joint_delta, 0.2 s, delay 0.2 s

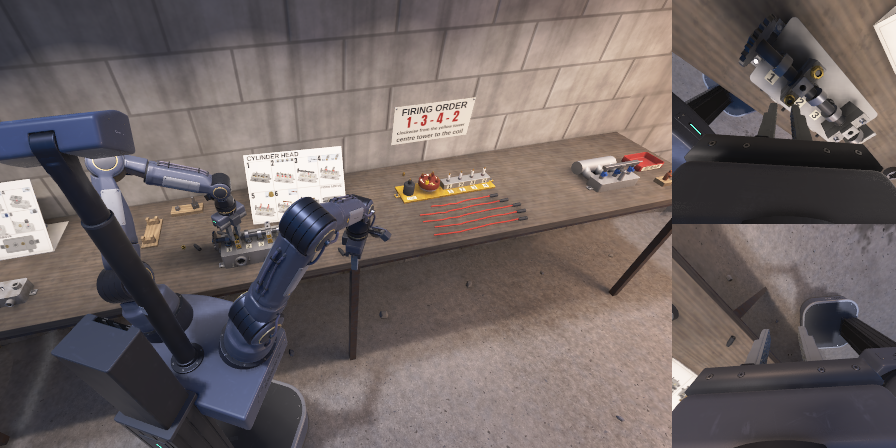R joints 29 11 9 105 -24 59 -100, 382 -387 185, 0 0 -100, -100 -1 0, 40. L joints 9 38 43 107 -48 65 126, 415 81 149, 0 0 -100, 92 -40 0, 19. Torso joints 576. Base. Camera -348 -550 1037, 70 22 -68, 28 -96 -2

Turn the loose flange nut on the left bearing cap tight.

R500500500501500500500500 L499508495484498504491500 B500500500
